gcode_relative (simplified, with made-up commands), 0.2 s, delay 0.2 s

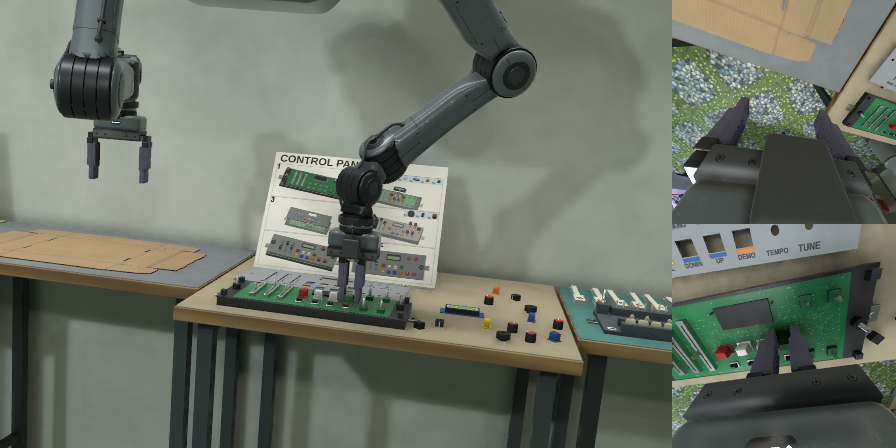R 151 -197 38, 0 0 -100, -12 -99 0, 19. L 253 300 215, 0 0 -100, 0 -100 0, 94. Base. Camera -1247 -235 401, 99 5 -16, 7 -99 8

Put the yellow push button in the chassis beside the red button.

T1 G91 G1 X-0.2 Y-0.7 Z13.4 A0.0 B0.0 C0.0 S30.1
